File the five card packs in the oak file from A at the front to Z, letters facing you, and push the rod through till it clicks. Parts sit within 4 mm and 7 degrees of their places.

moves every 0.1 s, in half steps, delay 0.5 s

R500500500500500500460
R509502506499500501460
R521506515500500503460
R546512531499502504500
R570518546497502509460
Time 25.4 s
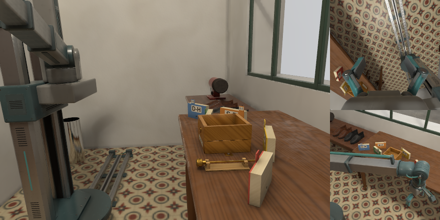C513 R416500326499600496406500533096e411448352

R591522561496502510460
R605526570493502513470
R612530574493502513500
R615530577492502511500
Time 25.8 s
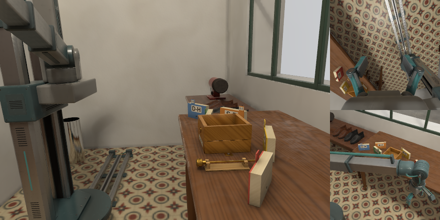C513 R417500327499600496406500533088e412448353

R617530578492502511500
R617530578492502511500
R617530578492500511500
R617530578490500510500
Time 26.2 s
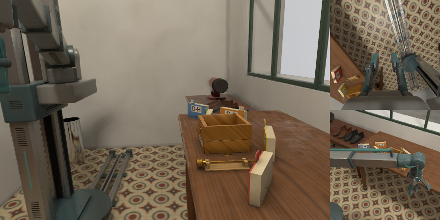C513 R432504337492600494406495534031e426451362

R617530578490500510500
R617530578487500510500
R619530578487500510500
R619530578489498509500
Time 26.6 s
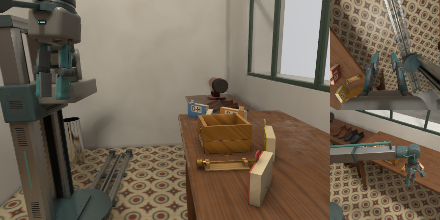C513 R451509349486598489407490536032e445456375

R618530577487498507500
R617530578487498507500
R617530578487498507500
R617530578485498507500
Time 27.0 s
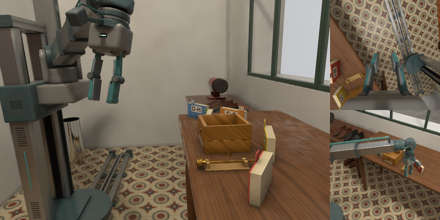C513 R467513360481597484408487536032e465461390

R618530577485498507500
R618530577484498504500
R618530577484496504500
R617530578484496504500
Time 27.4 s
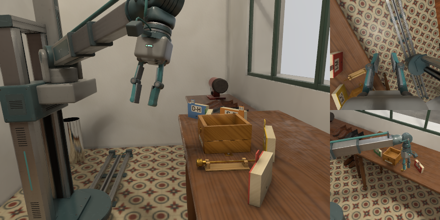C513 R488518374476594476408485537032e484467404

R617530578484496504500
R618530577483496503500
R618530577483496503500
R619530578483496500500
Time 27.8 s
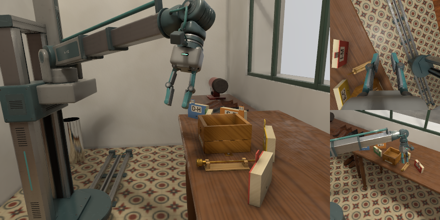C513 R505522384473591469408485537032e502473419

R619530578483498500500
R618530577482498499500
R618530577482496499500
R618530577482496499500
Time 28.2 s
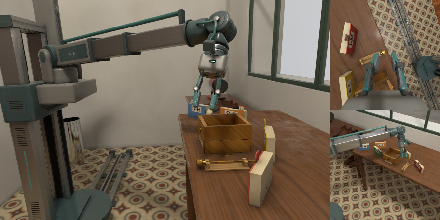C513 R526528398471587459408486536032e520479434

R618528580483496497500
R618530580482496496500
R615530577482496496500
R611528573483496494500
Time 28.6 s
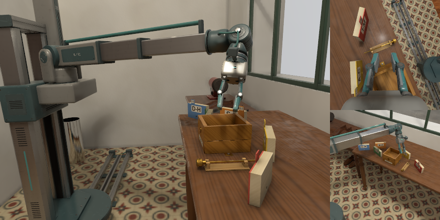C513 R545532410471582451407489536032e537485449

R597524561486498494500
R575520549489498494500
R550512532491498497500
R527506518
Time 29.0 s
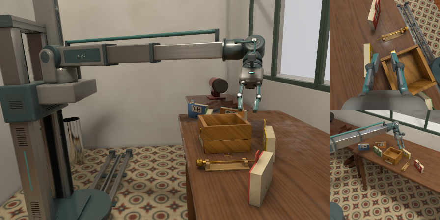C513 R564537423473577442406494535032e554492464

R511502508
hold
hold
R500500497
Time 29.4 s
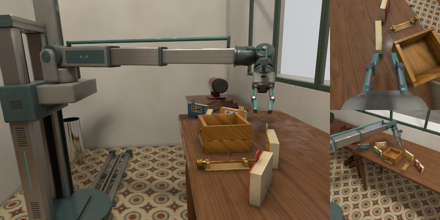C513 R578541432476573436406499534032e567498476

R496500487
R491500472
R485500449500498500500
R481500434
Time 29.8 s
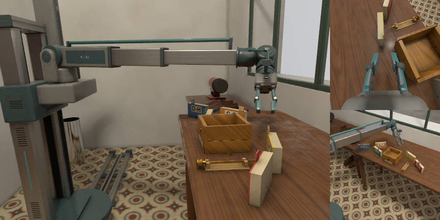C513 R581541434477572434406500533032e570499479

R481500434
R484500445500498500500
R488500463
hold
hold
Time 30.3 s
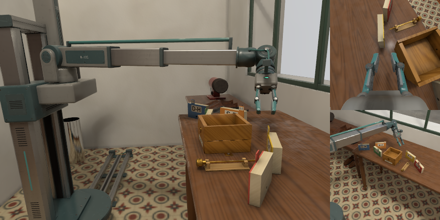C513 R580541430477572434406500533032e569499476

hold
hold
R496508487
R491518475
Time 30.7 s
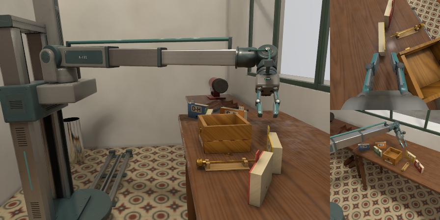C513 R577541421478572434405500532032e566499467

R487530459500498500500
R484540451
R485540455
R488536466
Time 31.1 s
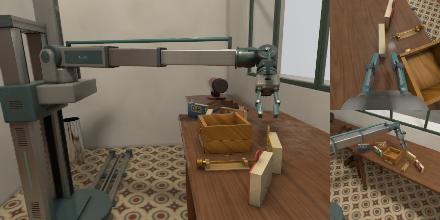C513 R577541420478572434405500532032e566499467

R493522479
hold
hold
R499502499500500500469
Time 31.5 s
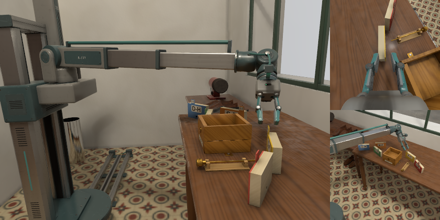C513 R575546414478572434405500531032e564503462

hold
hold
hold
hold
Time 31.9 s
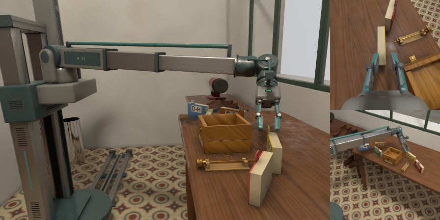C513 R573550410478572434405500531032e563507458

hold
hold
hold
hold
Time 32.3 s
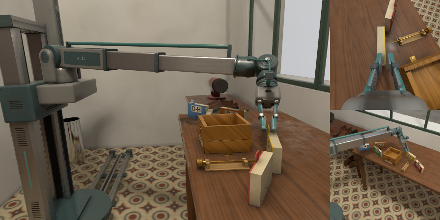C513 R573550410478572434405500531007e563507458

hold
R500484500
R500466500
R499434501
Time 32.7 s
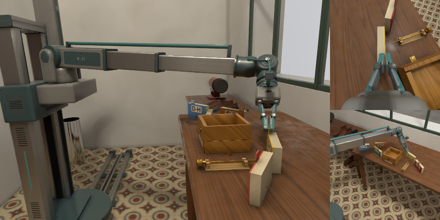C513 R573550410478572434405500531002e563507458

R494408506
R485388516497496500500
R469380529497494500500
R451390547499490501500
R434406561500486500500
R419434577500482500500
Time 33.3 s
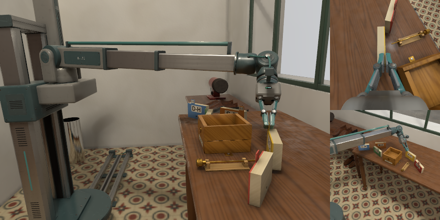C513 R573546410478572434405500531002e563503458

R410456586500480500500
R403480593499480501500
R402494594499480501500
R400502593500480500500
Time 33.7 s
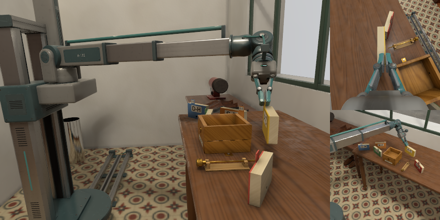C513 R569528414480572433404500528002e558487462

R400506593500480500500
R405508591500480500500
R412510584500482500500
R431516564500486500500
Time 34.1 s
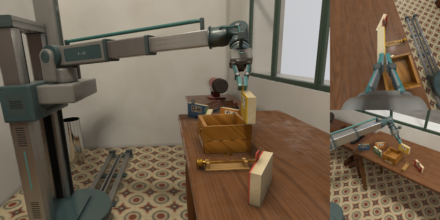C513 R558520425486572432402500520002e540480475

R455522543500490500500
R478520523
hold
hold
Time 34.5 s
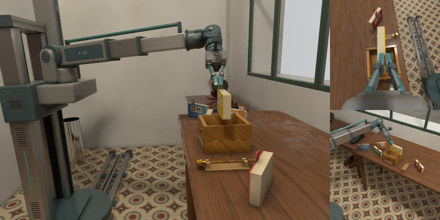C513 R542520440494572431400500509002e520480490

hold
hold
R500512500
R500522500
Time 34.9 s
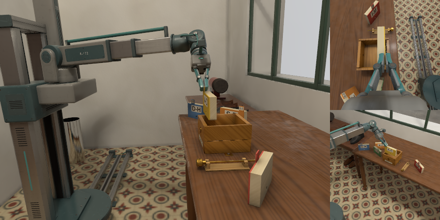C513 R532522450500572430400500501002e508483498

R499538499
R497550500
R496558499
R494560500
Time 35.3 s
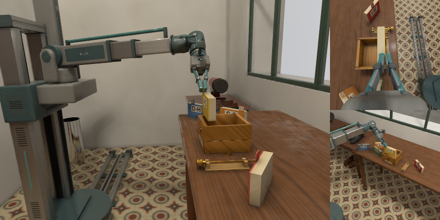C513 R531524451500572431400500500002e507483498

R496554501
R497540500
R499524501
R500512500
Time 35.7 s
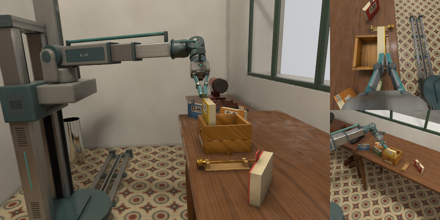C513 R531530451500572430400500500002e507488498

hold
hold
R500502500500500500510
R500502500500500500507
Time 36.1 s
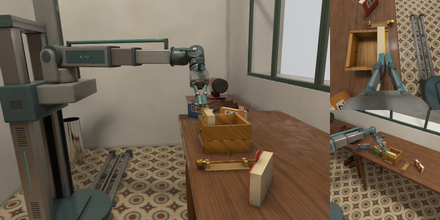C513 R530538451500572430400500500002e507495498

hold
R500502500
R500498500
R500484500499500499500
R500470506499500496500
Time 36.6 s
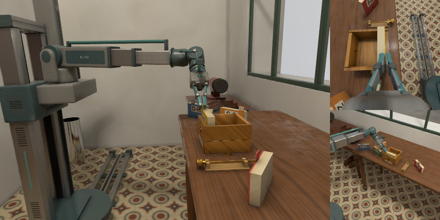C513 R530539451500572430400500500002e507497498

R499462530500494494500
R498462562500488494500
R495476596500480497500
R494492620501476499519
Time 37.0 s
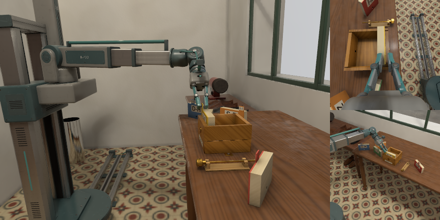C513 R530539451500572430400500500013e506497498

R493502633501472499500
R493508639503470500500
R493510641501468501500
R493510641503468503500
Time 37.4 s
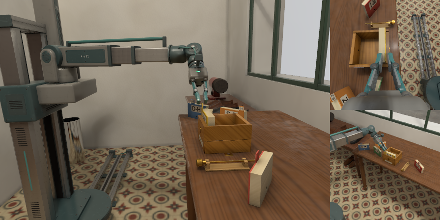C513 R530535453502572430400502499013e504493501

R493512641503468503500
R493512641504468501500
R493512641504468501500
R493510641503468503500
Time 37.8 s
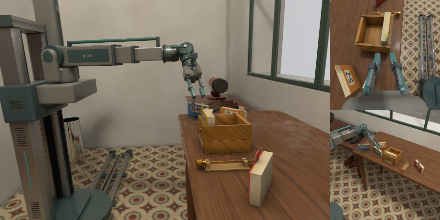C513 R529533474514572432401503484030e497492518

R493510641501468501500
R493510639501468501500
R493512636503468503500
R493514625503470503500
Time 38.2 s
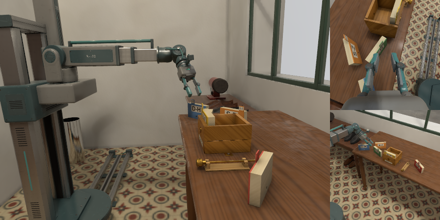C513 R528535497525573436406502467032e489493535

R494524595503478503500
R496530561501486504500
R499526530501492504500
hold
